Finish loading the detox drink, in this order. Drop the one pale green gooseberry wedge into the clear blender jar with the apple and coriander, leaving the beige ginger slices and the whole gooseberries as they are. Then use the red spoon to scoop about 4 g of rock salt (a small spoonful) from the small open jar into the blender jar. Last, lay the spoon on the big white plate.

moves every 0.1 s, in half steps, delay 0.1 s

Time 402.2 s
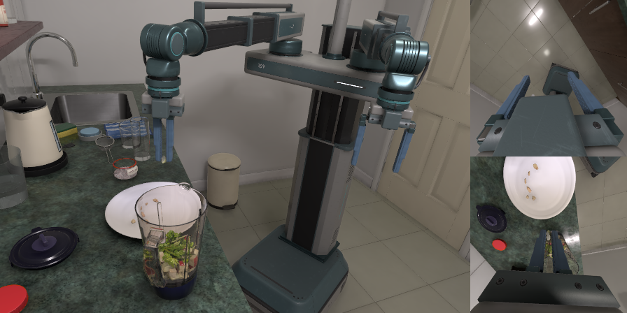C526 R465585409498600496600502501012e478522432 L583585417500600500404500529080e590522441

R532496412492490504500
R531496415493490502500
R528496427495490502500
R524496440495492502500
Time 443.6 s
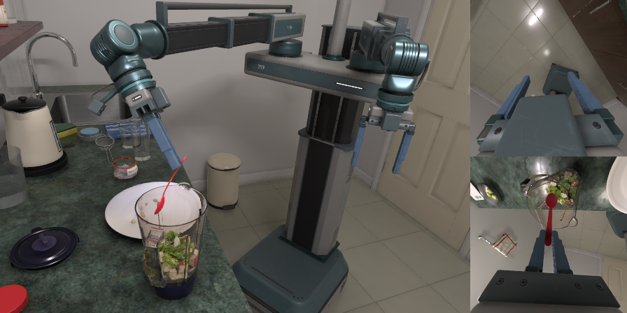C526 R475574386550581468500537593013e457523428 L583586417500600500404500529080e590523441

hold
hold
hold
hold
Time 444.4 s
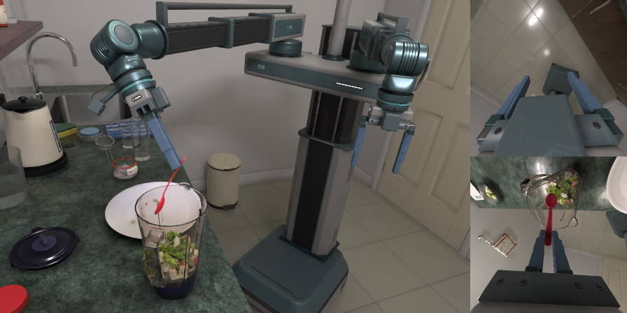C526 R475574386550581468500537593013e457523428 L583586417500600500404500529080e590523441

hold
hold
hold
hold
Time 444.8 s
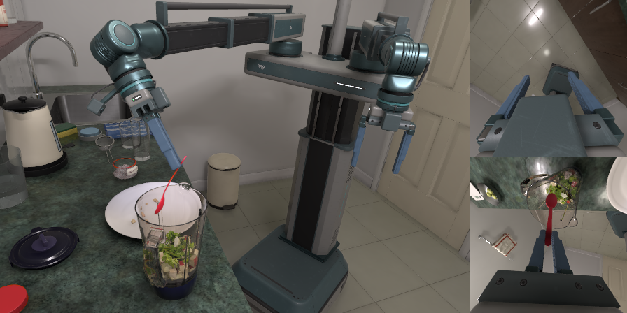C526 R475574386550581468500537593013e457523428 L583586417500600500404500529080e590523441

hold
hold
hold
hold
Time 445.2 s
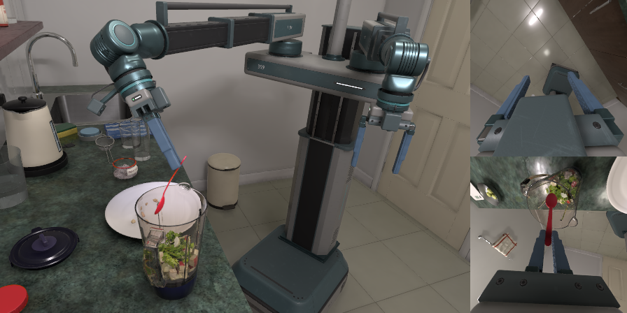C526 R475574386550581468500537593013e457523428 L583586417500600500404500529080e590523441

hold
hold
hold
hold
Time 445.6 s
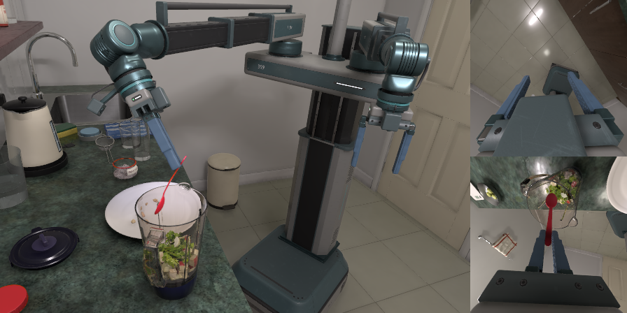C526 R475574386550581468500537593013e457523428 L583586417500600500404500529080e590523441

hold
hold
hold
hold
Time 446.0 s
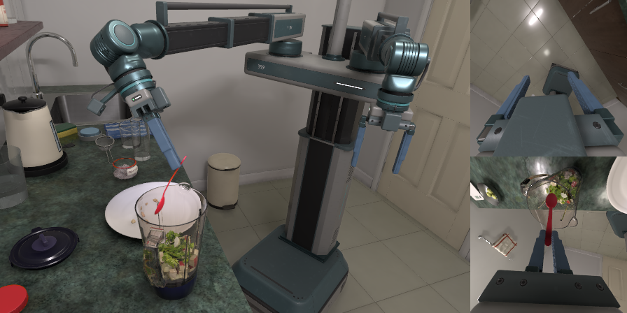C526 R475574386550581468500537593013e457523428 L583586417500600500404500529080e590523441

hold
hold
hold
hold
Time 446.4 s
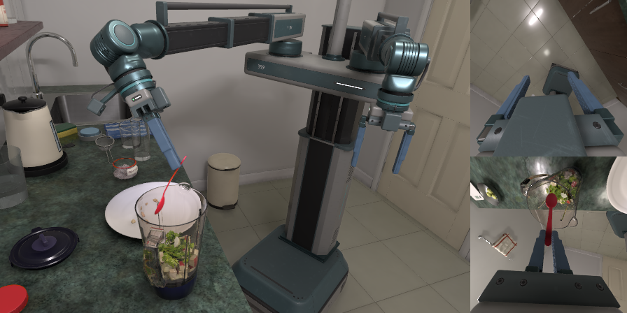C526 R475574386550581468500537593013e457523428 L583586417500600500404500529080e590523441

hold
hold
hold
hold
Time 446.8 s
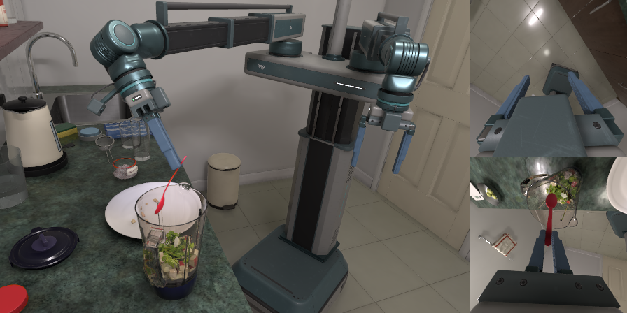C526 R475574386550581468500537593013e457523428 L583586417500600500404500529080e590523441

hold
hold
hold
hold
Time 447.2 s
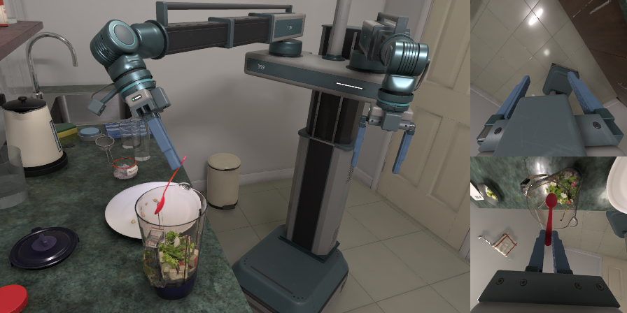C526 R475574386550581468500537593013e457523428 L583586417500600500404500529080e590523441

hold
hold
hold
hold
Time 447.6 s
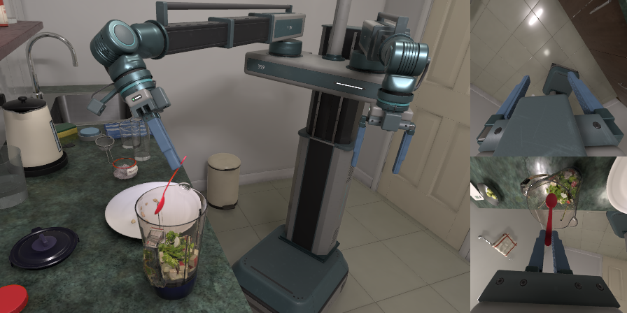C526 R475574386550581468500537593013e457523428 L583586417500600500404500529080e590523441

hold
hold
hold
hold
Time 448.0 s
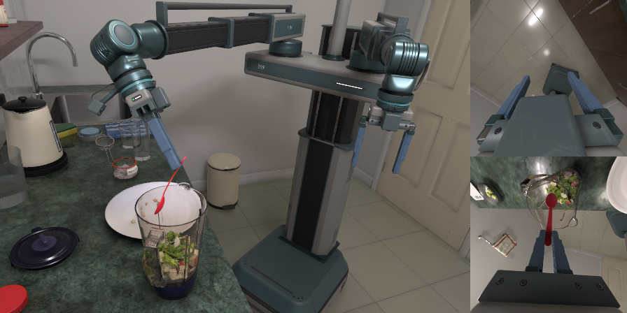C526 R475574386550581468500537593013e457523428 L583586417500600500404500529080e590523441

hold
hold
hold
R504500501501502504500
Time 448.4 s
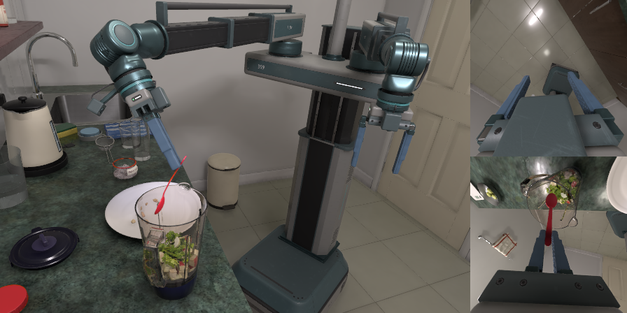C526 R475574386550581468500537593013e457523428 L583586417500600500404500529080e590523441

R508506501500504511500
R517514500500508517500
R522518497499510525500
R524520498500512530500
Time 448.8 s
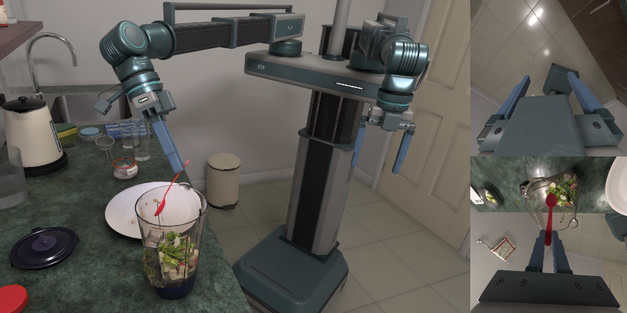C526 R478577385540585467501536593013e467523429 L583586417500600500404500529080e590523441

R525518496500512534500
R523514495500514536500
R524510494500514534500
R522506493502512535500
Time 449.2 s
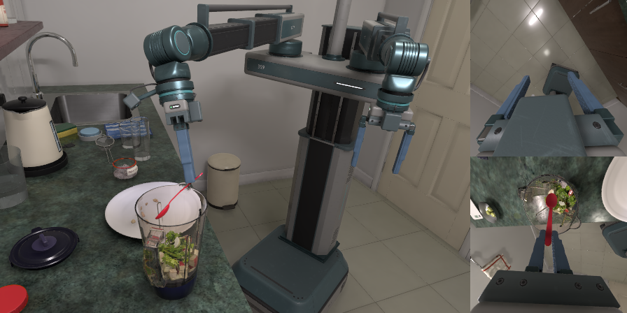C526 R483581384515592464501536593013e486523430 L583586417500600500404500529080e590523441

R520502490505512534500
R519502490512512532500
R515502488516510531500
R511500487521508529500
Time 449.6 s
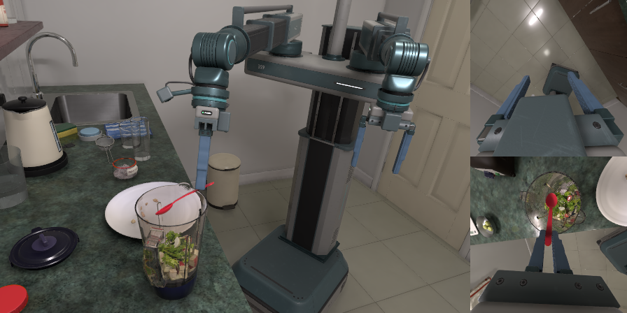C526 R487583381488595470500530595013e503523423 L583586417500600500404500529080e590523441

R510496489524508528500
R510490491524506528500
R508484495523504530500
R504478501521504529500
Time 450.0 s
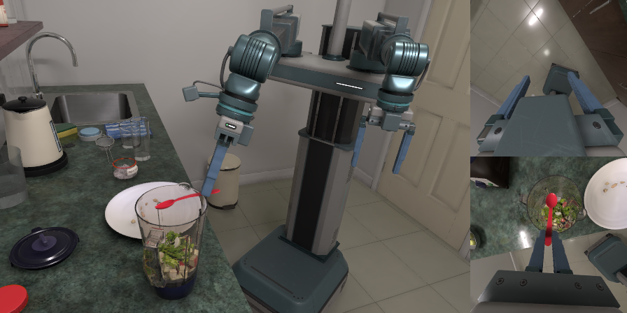C526 R489583378470594485500516599013e513523413 L583586417500600500404500529080e590523441

R500472513519506530500
R484466539515510529500
R468466565509516527500
R456476586505522517500
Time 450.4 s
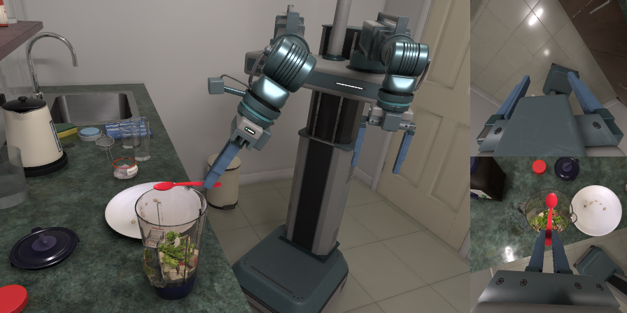C526 R487577383447585502505501600013e524523408 L583586417500600500404500529080e590523441

R450490597502524505500
R445502599499524496500
R446512597496524488500
R448520592490522480500
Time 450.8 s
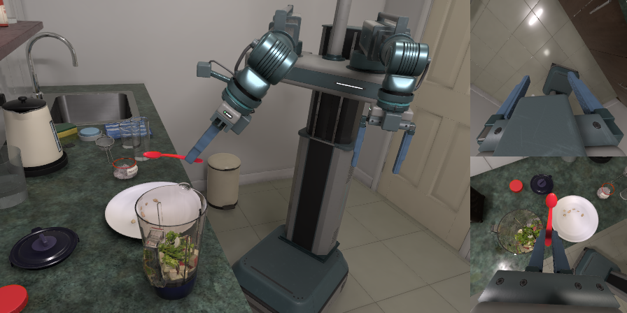C526 R476576403446584512522500597013e513523422 L583586417500600500404500529080e590523441

R450524586485520476500
R452524580482518474500
R455522577480516474500
R455518577477514475500
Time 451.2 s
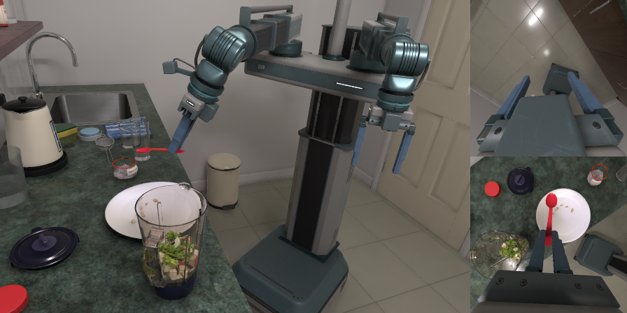C526 R466582420464593509537506593013e494523442 L583586417500600500404500529080e590523441

R453514577477514475500
R450510580478514473500
R449508582480514472500
R447504583483514470500
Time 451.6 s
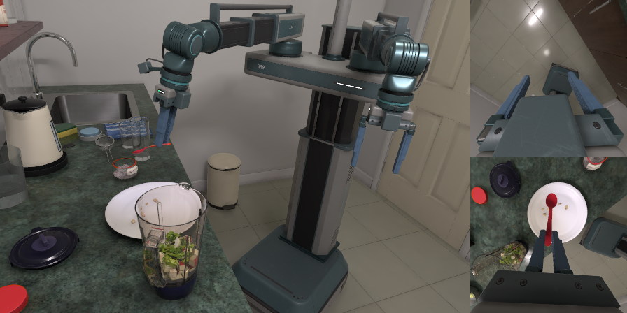C526 R455585437483599496548512587013e475523465 L583586417500600500404500529080e590523441

R445500582485514471500
R443496581486514469500
R443490581486514469500
R440486583486514469500
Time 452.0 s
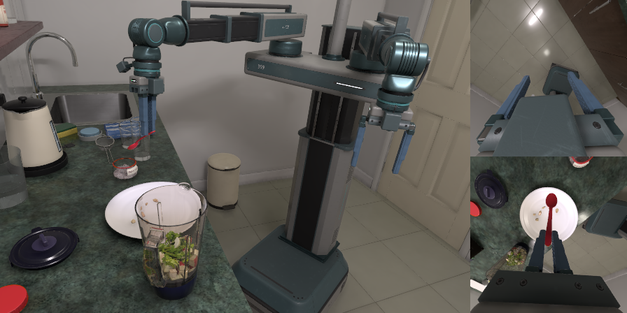C526 R443585454505599485560509580013e454523486 L583586417500600500404500529080e590523441

R440482583485514471500
R443478581485514471500
R446474578484514473500
R451474570485512477500
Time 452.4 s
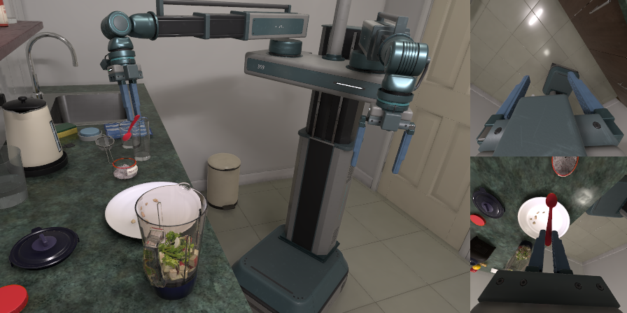C526 R430582471524593472569504572013e433523507 L583586417500600500404500529080e590523441

R463478557490510481500
R476484536493508489500 L502498501
R487490519496504494500
R497494509
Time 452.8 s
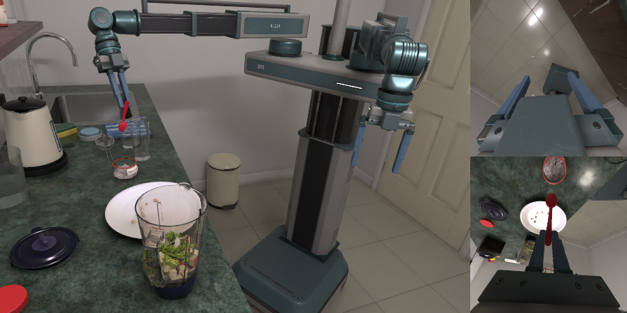C526 R423578481532587463575501567013e424523518 L583586417500600500404500529080e590523441

hold
hold
hold
hold
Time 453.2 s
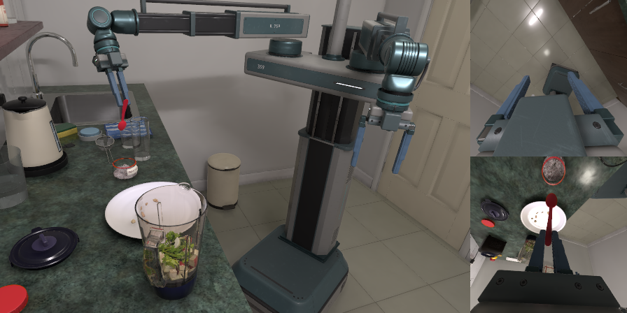C526 R422578482533587463575500567013e424523518 L583586417500600500404500529080e590523441

hold
hold
hold
hold
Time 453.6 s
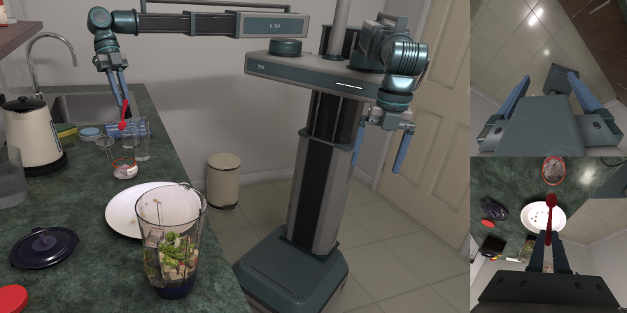C526 R422578482533587463575500567013e424523518 L583586417500600500404500529080e590523441

hold
hold
R502502501 L501502503
R502512501e500516500 L501514503e500516500
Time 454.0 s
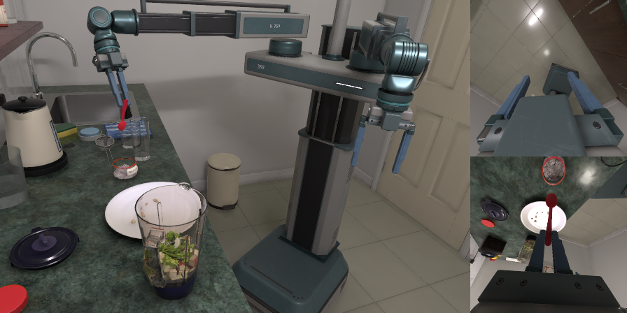C526 R422578482533587463574500567013e424524518 L583586417500600500404500529080e590524441

R502526501e500530500 L502528501e500530500
R502540501e503540499 L502540501e500540500
R502550501e503544497 L502550501e500544500
R501556503e506546496 L501556503e500546500
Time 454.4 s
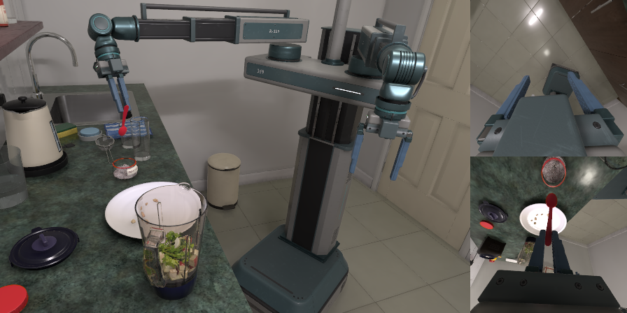C526 R422585482533587463574500567013e424532518 L583593417500600500404500529080e590532441

R503554503e505544498 L501556503e500544500
R503548503e502544501 L501554503e500544500
R501548503e500544500 L502554501e500544500
R499550502e501544498 L502556501e500544500
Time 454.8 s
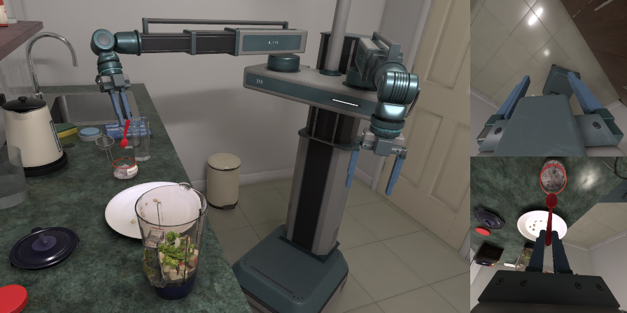C526 R423595482532587464574500567013e424542518 L583603417500600500404500529080e590542441

R502550501e501544498 L502556501e500544500
R502548501e500544500 L501554503e500544500
R501550503e500544500 L501556503e500544500
R501548503e500544500 L501554503e500544500
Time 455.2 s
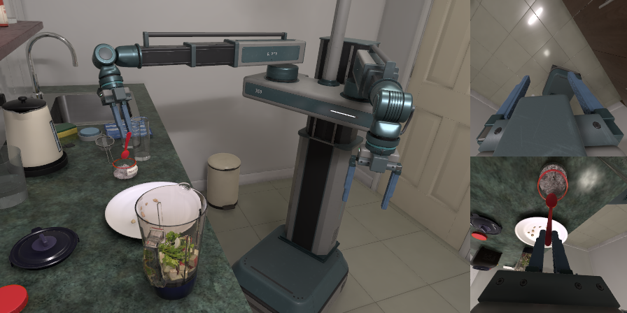C526 R423605482532587464574500567013e424552518 L583613417500600500404500529080e590552441

R502544501e499544502 L502550501e500544500
R502534501e496542505 L502538501e500542500
R501518503e496526505 L502522501e500526500
hold
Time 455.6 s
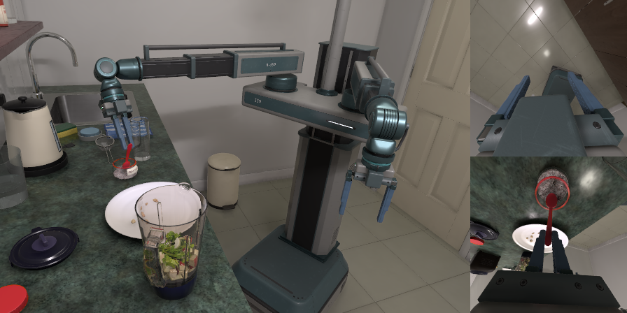C526 R423614482533587463574500567013e424560518 L583622417500600500404500529080e590560441

L501496503
R502496501
hold
hold
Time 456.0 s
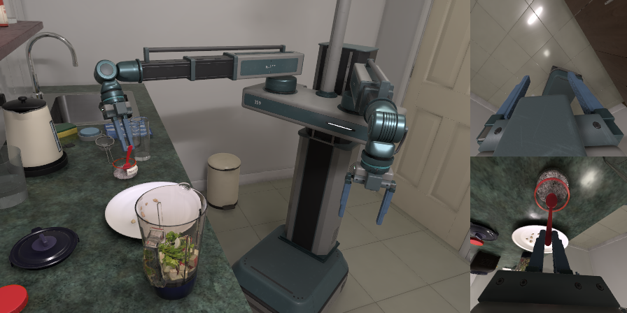C526 R423614482533587463574500567013e424560518 L583622417500600500404500529080e590560441

hold
hold
hold
R503502499503500503500
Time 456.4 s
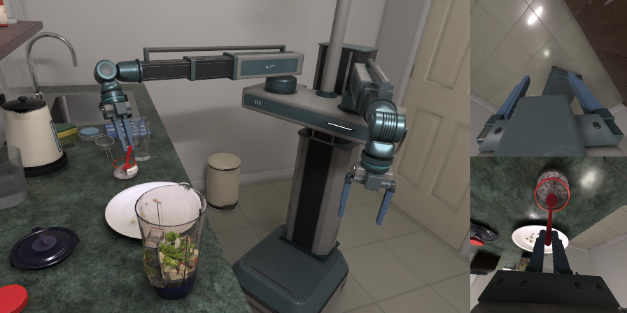C526 R423614482533587463574500567013e424560518 L583623417500600500404500529080e590560441

R505508498506500506500
R505512498511500510500
R504516499514500514500
R502516501516500514500
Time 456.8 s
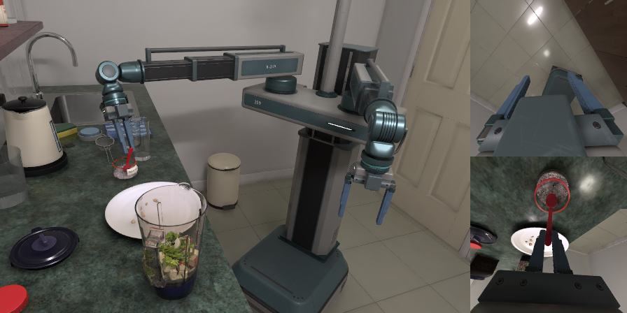C526 R423617481528591468574500567013e428560514 L583623417500600500404500529080e590560441

R501514503516500514500
R499510504513500511500
R495508507511500510500
R492506510509500510500
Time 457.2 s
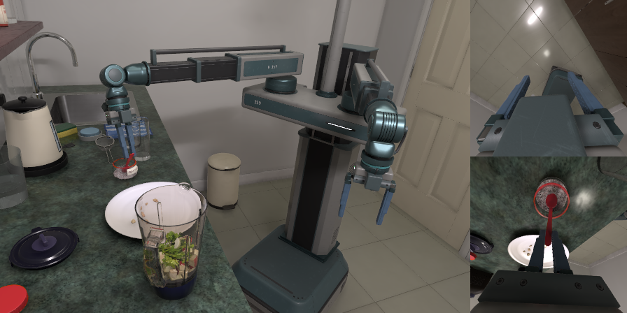C526 R423620481519596478574500567013e432560509 L583623417500600500404500529080e590560441

R491504512509500510500
R493504512510500508500
R495504509511500510500
R499504504511500510500
